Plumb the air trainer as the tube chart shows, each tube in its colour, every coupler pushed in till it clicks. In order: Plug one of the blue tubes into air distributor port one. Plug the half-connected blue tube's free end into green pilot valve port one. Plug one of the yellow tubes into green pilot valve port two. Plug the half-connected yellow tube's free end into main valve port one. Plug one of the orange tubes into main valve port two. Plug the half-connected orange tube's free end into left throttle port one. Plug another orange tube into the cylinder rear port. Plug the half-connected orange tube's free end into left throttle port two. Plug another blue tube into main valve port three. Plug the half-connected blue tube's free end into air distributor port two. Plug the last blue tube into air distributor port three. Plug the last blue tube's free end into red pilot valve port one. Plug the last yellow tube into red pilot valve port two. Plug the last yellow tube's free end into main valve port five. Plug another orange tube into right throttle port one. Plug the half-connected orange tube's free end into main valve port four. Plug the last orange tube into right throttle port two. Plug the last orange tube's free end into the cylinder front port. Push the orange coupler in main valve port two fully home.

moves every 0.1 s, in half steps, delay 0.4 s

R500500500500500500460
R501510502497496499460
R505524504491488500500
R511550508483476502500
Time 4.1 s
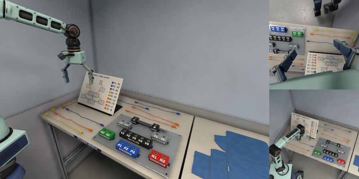C523 R420567427500600500401500516138e359481367

R516578512473466501500
R522598515467456498500
R529606519468450495500
R536608519468448492460
R540608519470446487460
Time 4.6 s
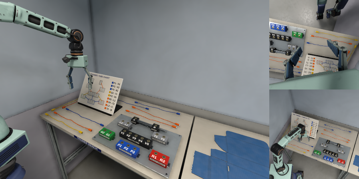C523 R422578428500599487400500500098e369484372

R540604523471446484460
R539598524471446481461e533554573
R537590525474444478500e520552569
R531582526478446476500
R524584523479450475500
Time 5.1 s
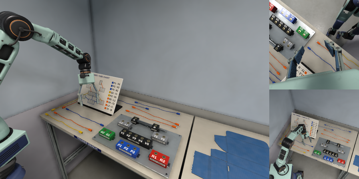C523 R432607434520590462412499452071e387497392

R521592521485458476500
R513580516491470484500
R506558506498484492500
R503530501
R502512499
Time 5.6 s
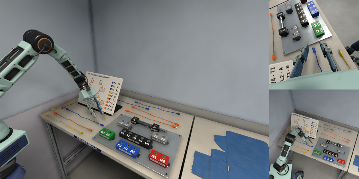C523 R440631440555573461443499418046e390512412

R500502500500500500500
hold
R500500500500500500482
R500502500
R501508502
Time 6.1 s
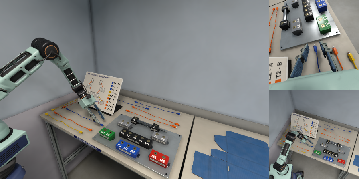C523 R440639441561571464448500414046e390518417

R501516502
R503524501e511518508
R503528501e512522509
R501530502e509522511
R498524501
R499518498500500500479
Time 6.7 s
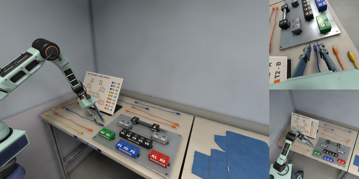C523 R441642441561571463448500414027e391520418

hold
R500504500
hold
hold
hold
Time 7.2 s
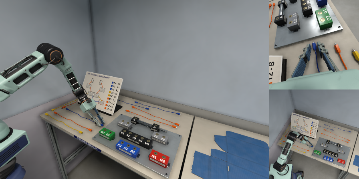C523 R441648441561570463448500414026e392524420

hold
R500490500
R500472500
R506452499502502504500
R516444496505504509500
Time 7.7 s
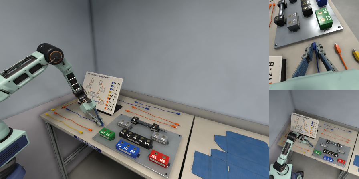C523 R441648441561570463448500414013e392524420

R535448490511510517500
R557460482517516527500
R568470478522520531500
R572476476525520532500e560492414
R572480474526520531500
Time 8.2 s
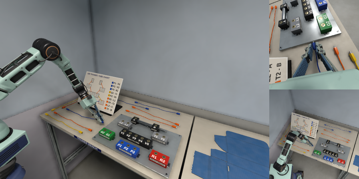C523 R443638441556574464447500415013e393515411

R573484467528520530500
R574488459530520529500
R577490453532520528500
R578492443536522528500
R573494434536522528500
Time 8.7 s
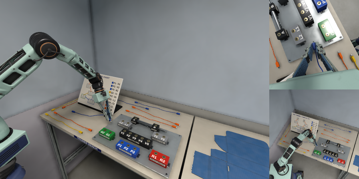C523 R462630434526593475431500427013e409513389

R562492427541524528500
R549490423542524527500e536550379
R532484421543524524500
R516480421543524524500
R503480418547524522500
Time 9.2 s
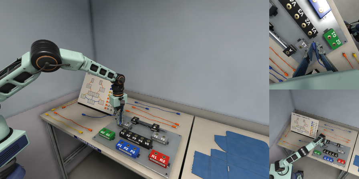C523 R482628419497600505418500443013e422523362

R495484416547524520500
R492498424541520516500
R492518440535516513500
R495530462524512510500
R498532480512506505500
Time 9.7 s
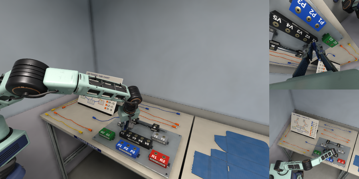C523 R487623397482586548407501464013e423533329

R500524496
R500512500500500500500
hold
hold
hold
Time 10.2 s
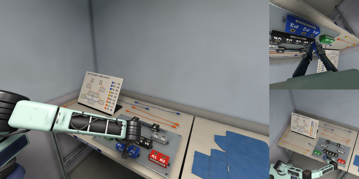C523 R486628386482571568403500475013e421544315

R498500501
R498504505
R498508508
R497510506
R496512502
R499514498
